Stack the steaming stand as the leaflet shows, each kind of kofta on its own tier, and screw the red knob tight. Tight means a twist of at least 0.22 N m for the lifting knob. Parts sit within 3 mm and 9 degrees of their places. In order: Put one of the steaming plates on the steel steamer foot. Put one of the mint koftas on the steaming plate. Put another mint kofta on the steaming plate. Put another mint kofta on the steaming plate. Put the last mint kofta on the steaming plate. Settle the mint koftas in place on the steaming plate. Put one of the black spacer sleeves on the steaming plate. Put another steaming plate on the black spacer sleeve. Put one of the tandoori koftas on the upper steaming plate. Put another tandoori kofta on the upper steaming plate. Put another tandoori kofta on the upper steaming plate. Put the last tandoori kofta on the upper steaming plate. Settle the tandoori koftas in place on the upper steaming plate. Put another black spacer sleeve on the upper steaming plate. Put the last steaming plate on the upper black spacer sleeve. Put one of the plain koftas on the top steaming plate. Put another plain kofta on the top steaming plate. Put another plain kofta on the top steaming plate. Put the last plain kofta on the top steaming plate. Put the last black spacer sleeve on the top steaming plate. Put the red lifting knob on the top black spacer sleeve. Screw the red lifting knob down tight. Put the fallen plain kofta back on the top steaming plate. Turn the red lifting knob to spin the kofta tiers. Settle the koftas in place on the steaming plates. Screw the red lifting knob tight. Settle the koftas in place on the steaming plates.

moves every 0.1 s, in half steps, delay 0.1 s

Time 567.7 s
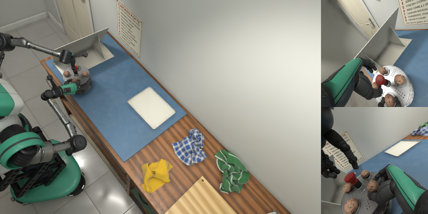C559 R394798469500547588600500500019t515522624i515569626m506543573r490540565l479539559e412820367 L393778483499600504534504406056t515488624i524418626m506417625r490460566l479461560e317724467

Rm500500497r500501498l500500498
hold
hold
R500498500
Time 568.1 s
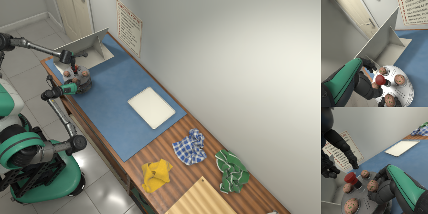C559 R394798469500547588600500500019t515522624i515569625m506543570r490541563l479539556e412820367 L393778483499600504534504406056t515488624i524418626m506417625r490460566l479461560e317724467

R500496500
hold
R500496500
hold
hold
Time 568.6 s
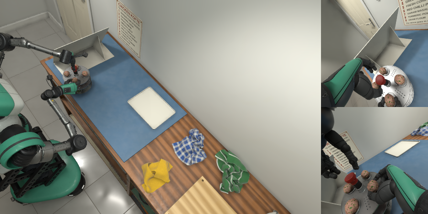C559 R394798469500547588600500500019t515522624i515569625m506543570r490541563l479539556e412820368 L393778483499600504534504406056t515488624i524418626m506417625r490460566l479461560e317724467

hold
R500500500
hold
R500502500
hold
R500502500
hold
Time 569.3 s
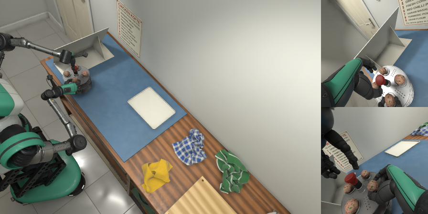C559 R394798469500547588600500500019t515522624i515569625m506543570r490541563l479539556e412820368 L393778483499600504534504406056t515488624i524418626m506417625r490460566l479461560e317724467

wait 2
R499500499t500502500i500498500r500500499
Rt499500500i500499500r500500501
Rt500499500i500501500r500500501
Rt500498500i500502500r500500501
Rt500497500i500503500
Rt500497500i500503500r500500499
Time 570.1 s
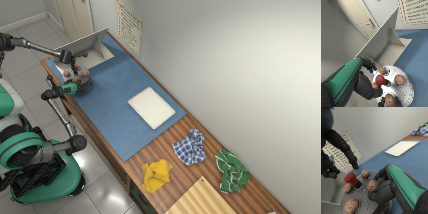C559 R394798469500547588600500500021t515521624i515571626m506543570r490541563l479539556e411820367 L393778483499600504534504406056t515488624i524418626m506417625r490460566l479461560e317724467

Rt500496500i500506500m500500502r500500501l500500501
Rr500500502l500500502
Rm500500504
Rl500500502
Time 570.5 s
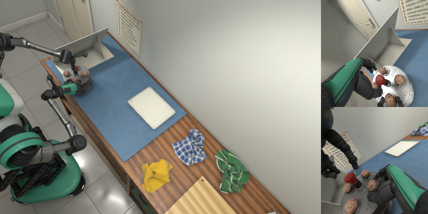C559 R394798469500547588600500500028t514517624i515576626m506543571r490541564l478539557e411820367 L393778483499600504534504406056t515488624i524418626m506417625r490460566l479461560e317724467

Rr500499501
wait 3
R503498500
hold
R504500499
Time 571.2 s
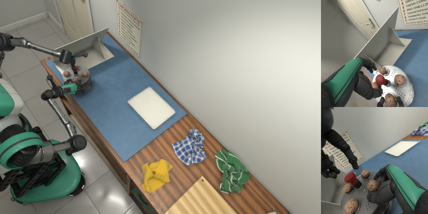C559 R394798469500547588600500500029t514516624i515577626m506543574r490540566l478539559e412820367 L393778483499600504534504406056t515488624i524418626m506417625r490460566l479461560e317724467

R501500499
hold
Rt500503500i500497500
Rt500505500i500494500
Ri500494500
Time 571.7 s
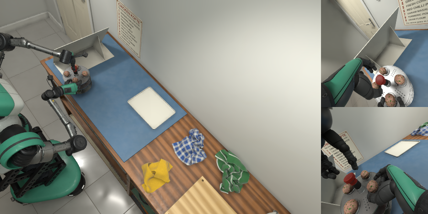C559 R395798469500547588600500500029t514517624i515577626m506543574r490540566l478539559e412820367 L393778483499600504534504406056t515488624i524418626m506417625r490460566l479461560e317724467

Rt500505500i500494500
Rt500505500i500494500
Ri500494500
Rt500502499i500496499
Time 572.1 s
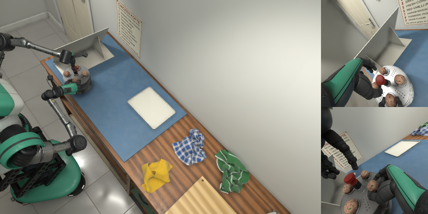C559 R395798469500547588600500500020t515522625i515570626m506543574r490540566l478539559e412820367 L393778483499600504534504406056t515488624i524418626m506417625r490460566l479461560e317724467

Rt501503499i501495499m500500498r500500498l501500499
Rl501500498
Ri501497499m500500497r500500497l501500497
Ri500497499r500501498
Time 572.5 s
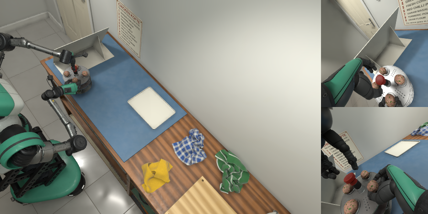C559 R395798469500547588600500500020t515522624i515569626m506543572r490540564l479539558e412820367 L393778483499600504534504406056t515488624i524418626m506417625r490460566l479461560e317724467

hold
R500498500
hold
R500496500m500501499r499500499l500501499
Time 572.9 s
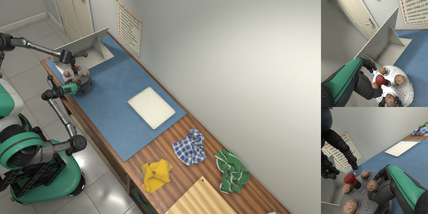C559 R395798469500547588600500500020t515522624i515569625m506543571r491541562l479539556e412820367 L393778483499600504534504406056t515488624i524418626m506417625r490460566l479461560e317724467

Re506494503
R499496499
hold
R497498500
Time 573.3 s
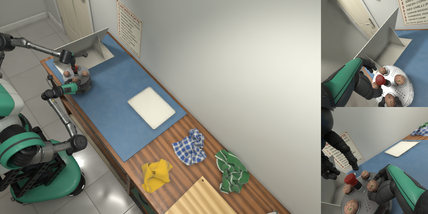C559 R395798469500547588600500500020t515522624i515569625m506544570r490541561l479540555e412819368 L393778483499600504534504406056t515488624i524418626m506417625r490460566l479461560e317725467

hold
R499500501
R499502501
hold
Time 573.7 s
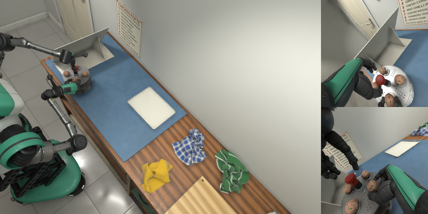C559 R395798469500547588600500500020t515522624i515569625m506544570r490541561l479540555e412819368 L393778483499600504534504406056t515488624i524418626m506417625r490460566l479461560e317725467

R499502499
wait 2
R500500500
hold
Rt500502500i500498500
Rt501500500i500499500
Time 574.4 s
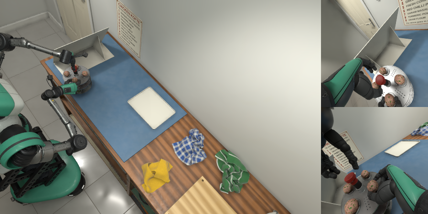C559 R394798469500547588600500500020t515522624i515569625m506544570r490541561l479540555e412819368 L393778483499600504534504406056t515488624i524418626m506417625r490460566l479461560e317725467

Rt500499500i500501500
Rt500498500i500502500
Rt500498500i500503500
Rt500497500i500503500
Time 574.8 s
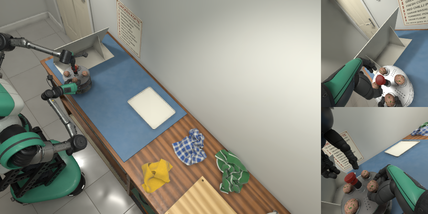C559 R394798469500547588600500500022t515520624i515571626m506544570r490541561l479540555e412819368 L393778483499600504534504406056t515488624i524418626m506417625r490460566l479461560e317725467

Rt500496500i500506500m500500502r500500502l500500502
Rt500497500m500500503l500499502
Rm500500504r500499503l500499503
Rr500500502
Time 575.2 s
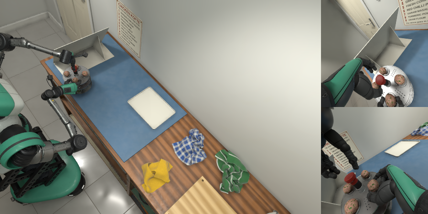C559 R394798469500547588600500500029t515517624i515576626m506544571r490541563l478540557e412819368 L393778483499600504534504406056t515488624i524418626m506417625r490460566l479461560e317725467

Rr500500502
Rl501500501
Rr500500501
hold
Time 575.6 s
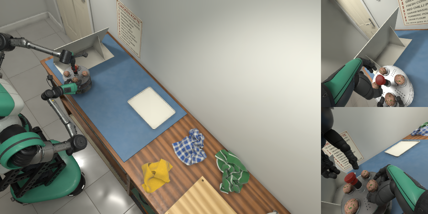C559 R394798469500547588600500500030t515516624i515577626m506544574r490540565l478539559e412819368 L393778483499600504534504406056t515488624i524418626m506417625r490460566l479461560e317725467

hold
hold
hold
hold
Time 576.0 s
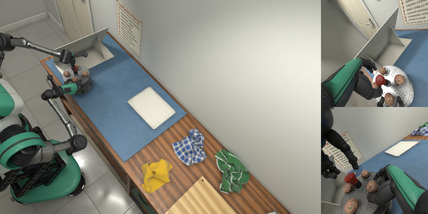C559 R394798469500547588600500500030t515516624i515577626m506544574r490540566l479539559e412819368 L393778483499600504534504406056t515488624i524418626m506417625r490460566l479461560e317725467

hold
R499500479
R499502459503500500500
R503506445507500499500
R503510445513500499500
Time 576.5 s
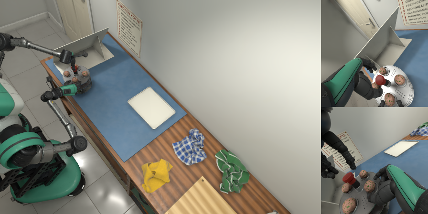C559 R394798465500547588600500500030t515516624i515577626m506544574r490540566l479539559e413820365 L393778484499600504534504406056t515488624i524418626m506417625r490460566l479461560e317725467

R501518455518500499500e513518435
R501526469523500500500e508516437
R502538482524500502500e501518438
R503546489523500500500e497520442
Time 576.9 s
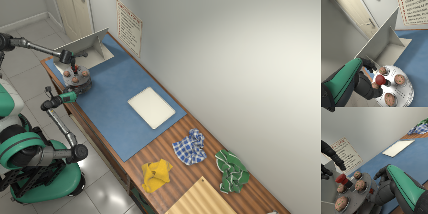C559 R395801456500536593600500500030t515516624i515577626m506544574r490540566l479539559e415824352 L393778483499600504534504406056t515488624i524418626m506417625r490460566l479461560e317725467

R502548496517500500500e494516456
R500544500510500499500e494510470
R499528501
hold
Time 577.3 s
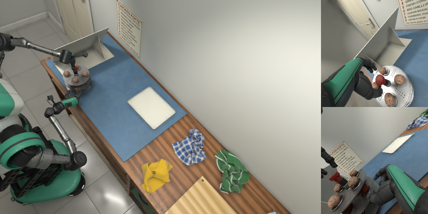C559 R395810455500525597600500500030t515516624i515577626m506544574r490540566l479539559e414827343 L393778483499600504534504406056t515488624i524418626m506417625r490460566l479461560e317725467

hold
hold
hold
R500498503
R500498508
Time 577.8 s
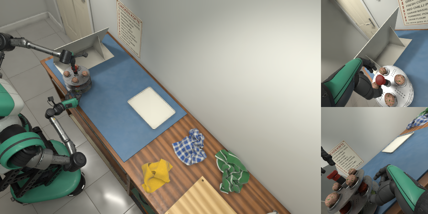C559 R395812455500524597600499500030t515516624i515577626m506544574r490540566l479539559e414828342 L393778483499600504534504406056t515488624i524418626m506417625r490460566l479461560e317724467

R500500511501500501500
R501500513
R501500513
R500498511
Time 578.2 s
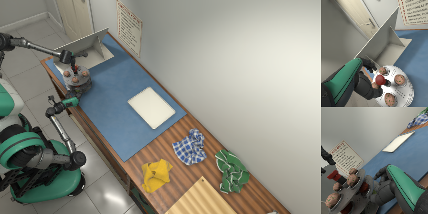C559 R395812458500524597600500500030t515516624i515577626m506544574r490540566l479539559e413828344 L393778483499600504534504406056t515488624i524418626m506417625r490460566l479461560e317724467

R500498511
R500498511
R501500513
R500500511
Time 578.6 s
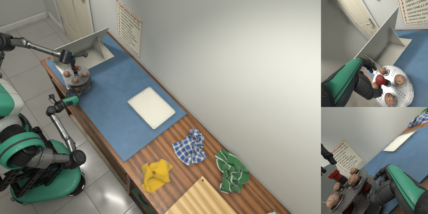C559 R395811460500524597600500500030t515516624i515577626m506544574r490540566l479539559e413828346 L393778483499600504534504406056t515488624i524418626m506417625r490460566l479461560e317724467

R500500511
R500498511
R501498513
R500498511
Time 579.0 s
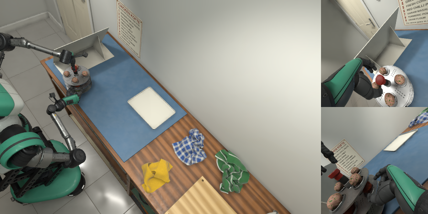C559 R396812463500524597600500500030t515516624i515577626m506544574r490540566l479539559e412828348 L393778483499600504534504406056t515488624i524418626m506417625r490460566l479461560e317724467

R500500511
R500500511
R498500513e504496513
R498500513
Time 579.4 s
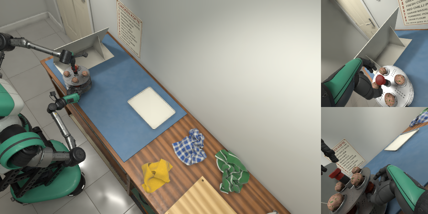C559 R396811465500524597600500500030t515516624i515577626m506544574r490540566l479539559e412828350 L393778483499600504534504406056t515488624i524418626m506417625r490460566l479461560e317724467

R498500513
R501498513
R500498511
R500500511
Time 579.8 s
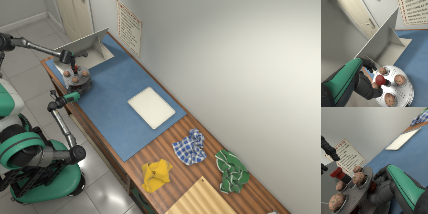C559 R396812468500524597600500500030t515516624i515577626m506544574r490540566l479539559e412827353 L393778483499600504534504406056t515488624i524418626m506417625r490460566l479461560e317725467

R500500511
hold
R500498503
hold
